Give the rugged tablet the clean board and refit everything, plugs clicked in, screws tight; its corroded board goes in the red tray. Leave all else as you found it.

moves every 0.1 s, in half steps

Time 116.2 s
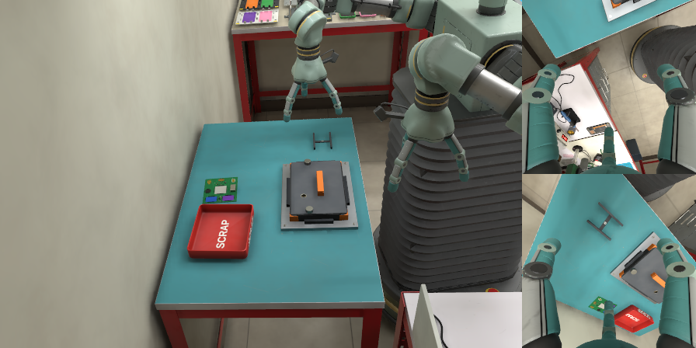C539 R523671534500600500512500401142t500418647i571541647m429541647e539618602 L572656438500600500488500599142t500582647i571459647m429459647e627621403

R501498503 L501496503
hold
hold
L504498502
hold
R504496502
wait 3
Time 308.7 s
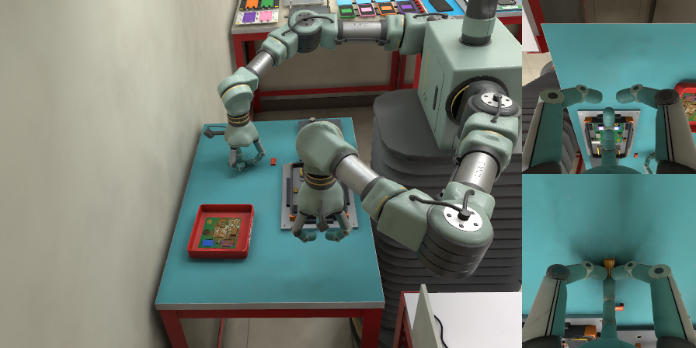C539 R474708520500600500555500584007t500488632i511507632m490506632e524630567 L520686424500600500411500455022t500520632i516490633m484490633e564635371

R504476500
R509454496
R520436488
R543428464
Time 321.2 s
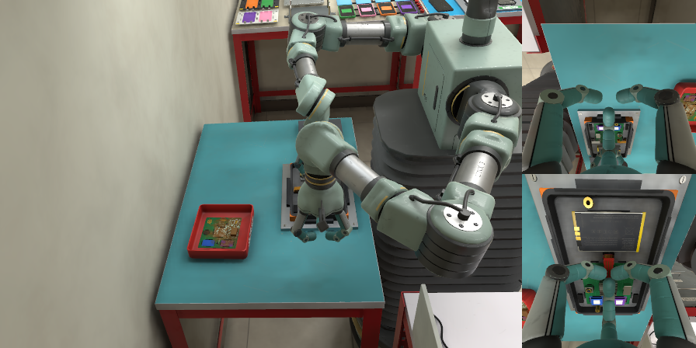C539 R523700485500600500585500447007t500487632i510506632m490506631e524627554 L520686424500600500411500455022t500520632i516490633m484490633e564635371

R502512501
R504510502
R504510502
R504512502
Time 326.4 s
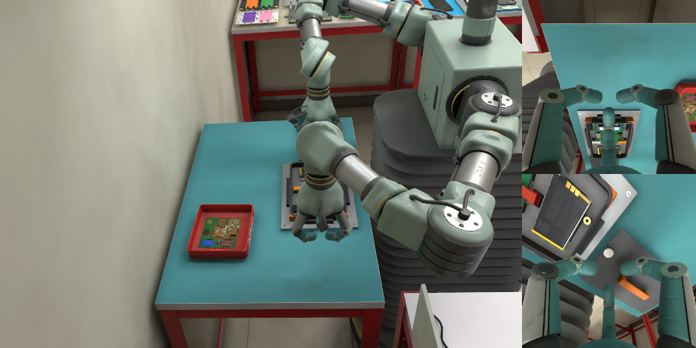C539 R528695525500600500481500598036t500474633i523513632m478513632e533610591 L520686424500600500411500455022t500520632i516490633m484490633e564635371

R509498565500390500500
R509498565500388500500
R511498566500388500500
R509498565500390500500
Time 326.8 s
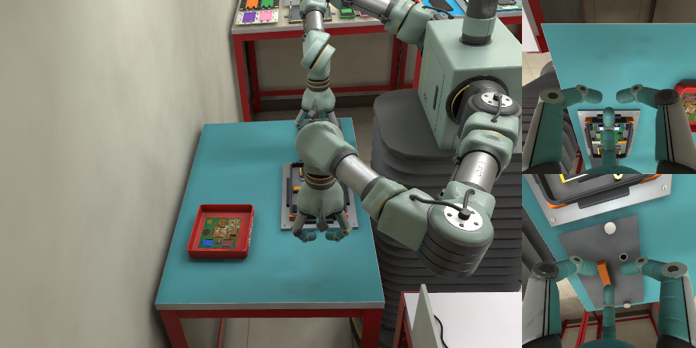C539 R529695536500600500425500566036t500474633i523513632m478513632e539608600 L520686424500600500411500455022t500520632i516490633m484490633e564635371

R510498564500394500500e535482545
R509498556500406500500
R508498547500424500500
R505498530500452500500
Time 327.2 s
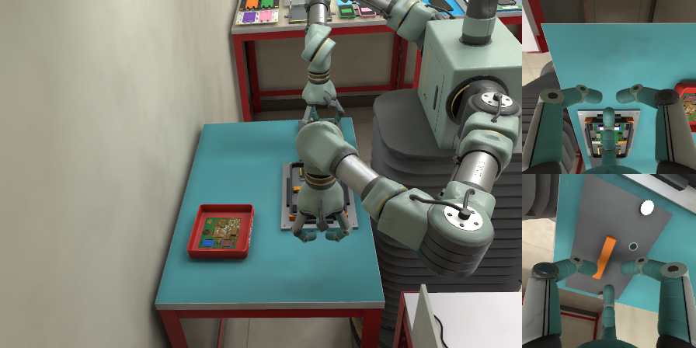C539 R530695546500600500401500516036t500474633i523513632m478513632e545605608 L520686424500600500411500455022t500520632i516490633m484490633e564635371

hold
R502498505502492501500
hold
hold
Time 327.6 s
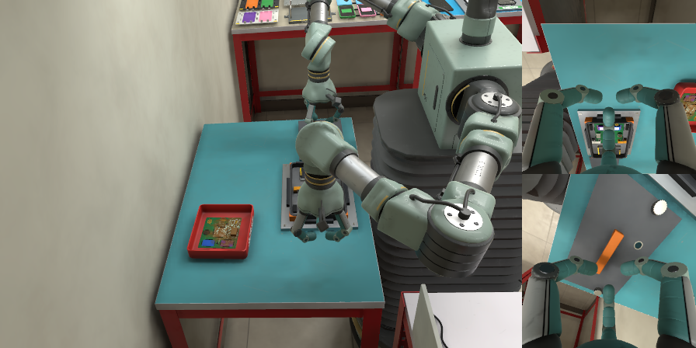C539 R530695548500600500400500505036t500474633i523513632m478513632e546605609 L520686424500600500411500454022t500520632i516490633m484490633e564635371

R502498501500500500500
hold
hold
R505512494
R508526488
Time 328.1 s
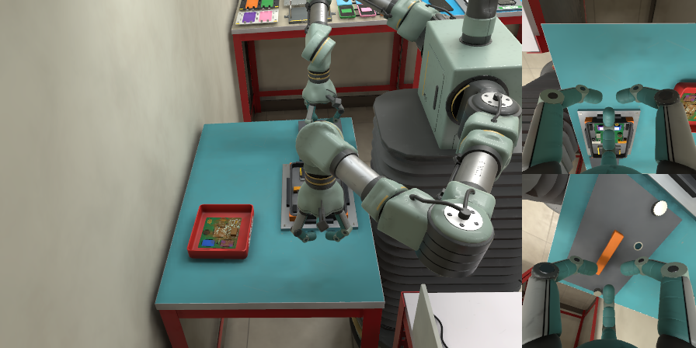C539 R530695547500600500400500505036t500474633i523513632m478513632e545605609 L520686424500600500411500455022t500520632i516490633m484490633e564635371

R510538485
R510542485
R508540488
R505536494
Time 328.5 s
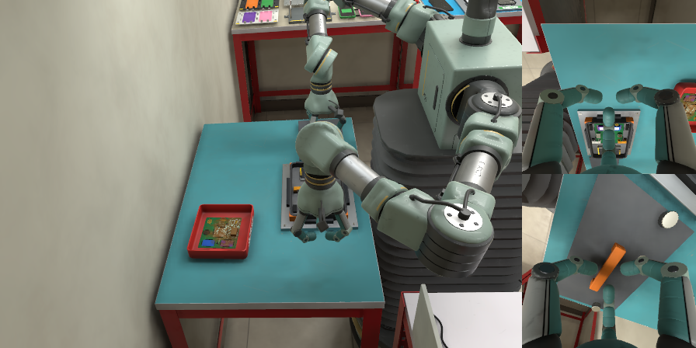C539 R532703545500600500400500505036t500474633i523513632m478513632e541610606 L520686424500600500411500455022t500520632i516490633m484490633e564635371

R503526499
R502518501
R501508503
hold
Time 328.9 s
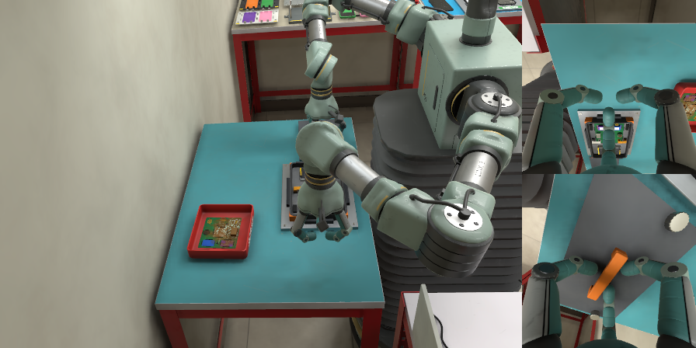C539 R532706544500600500400500505036t500474633i523513632m478513632e540612605 L520686424500600500411500455022t500520632i516490633m484490633e564635371

hold
R504500502t500505500i497498500m503498500
Rt500506500i491495500m509495500
hold
R504500502t500503500i496498500m504498500
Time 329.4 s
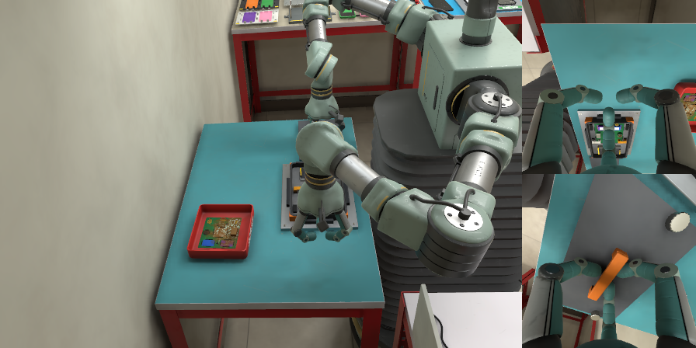C539 R532706545500600500400500505023t500479632i516510632m484509632e540612605 L520686424500600500411500454022t500520632i516490633m484490633e564635371

Rt500503500i497498500m503498500
hold
R504502502t500503500
Rt500500499i498499499m502499499
R504504502t500502498i496498497m504497497
Rt500504497i494496495m507496495
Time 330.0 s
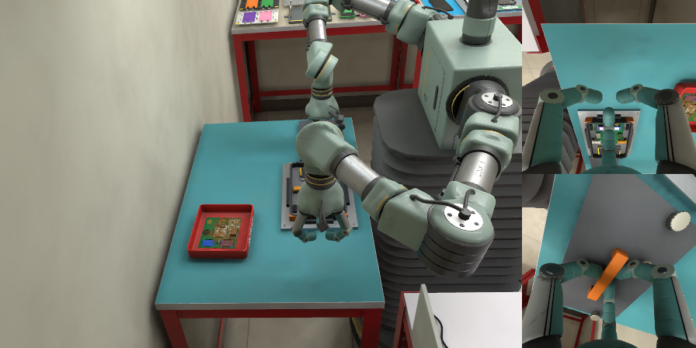C539 R532707545500600500400500505016t500482631i513508631m487508631e540613605 L520686424500600500411500455022t500520632i516490633m484490633e564635371

R502504501
Rt500504499i495496497
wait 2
R502498501
R502494501
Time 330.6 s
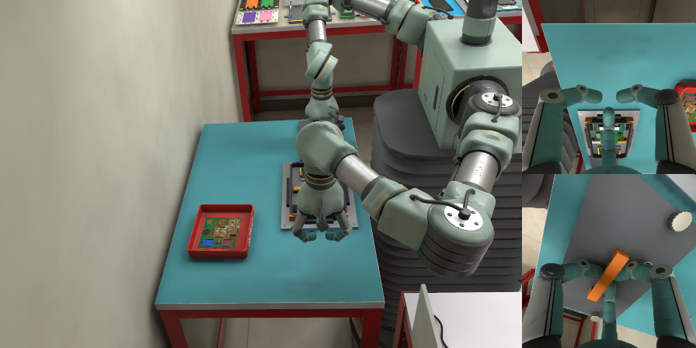C539 R532707545500600500400500505012t500483631i511507630m489507630e540613605 L520686424500600500411500455022t500520632i516490633m484490633e564635371

R502490501
R502488501t500504499i496497498m504496498
R504482502
R503476499
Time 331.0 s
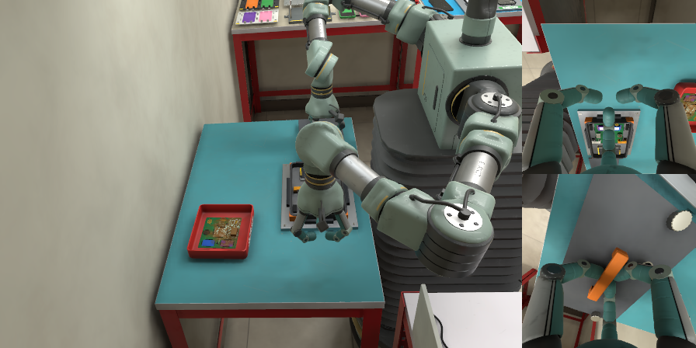C539 R532705544500600500400500505012t500483631i510507631m490507631e540612605 L520686424500600500411500455022t500520632i516490633m484490633e564635371

R502454492
R498434477
R492428436i497497498
R486438392t500503499i498497498m503497498
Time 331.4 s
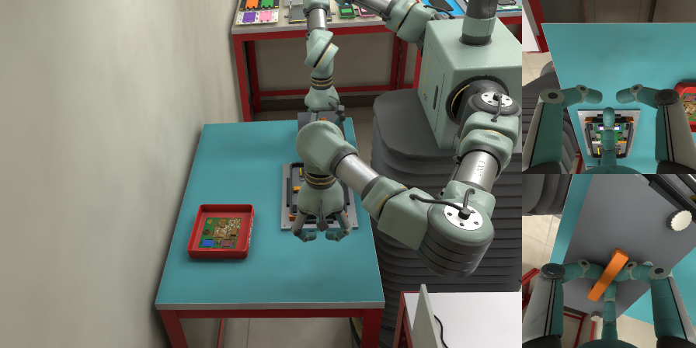C539 R531697540500600500400500505012t500483631i510507631m490507631e541606602 L520686425500600500411500455022t500520632i516490633m484490633e564635371

R482462359
R479480343i498498498m502497498e448494348
R481494340500500500500t500502499
R481496340500500500500i499498499m502498499
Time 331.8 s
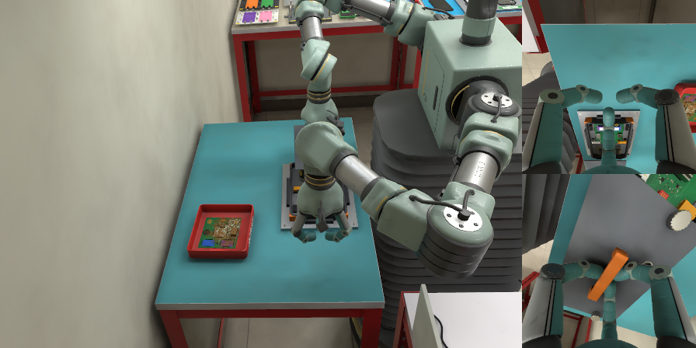C539 R527692511500600501400500505012t500483631i510507631m490507631e532604578 L519686424500600500411500454022t500520632i516490633m484490633e564635371

R483498341
R483500348
R487512381
R490524419499500502500
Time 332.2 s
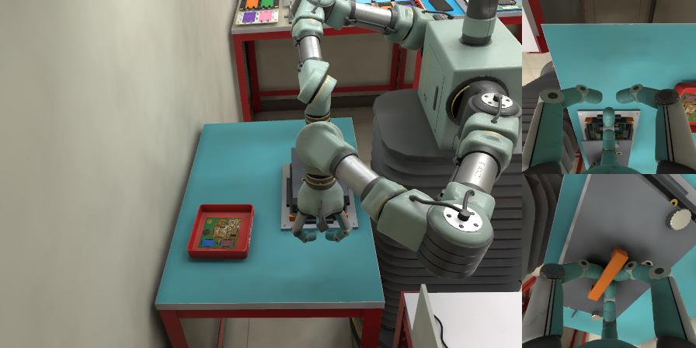C539 R524693487501600501400501505012t500483631i510507631m490507631e529607553 L520686424500600500411500455022t500520632i516490633m484490633e564635371

R496522460
Rm501498499
R501502498
hold
